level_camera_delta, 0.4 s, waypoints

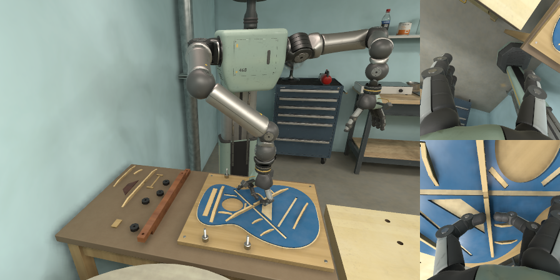R 180 636 808, -4 100 4, -56 -5 83, 12, tips 0 -16 129, 23 102 130, 0 14 131, -23 101 130. L 644 394 982, 0 100 1, -98 1 -17, 126, tips 0 76 145, 23 -74 147, 0 -74 147, -23 -74 147. Base. Camera 670, -1 41 91, 100 3 0

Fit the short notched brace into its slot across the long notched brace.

R498493500501500499501t500500500i500501500m500500500r500502499 L499500500499500500500 B500500500
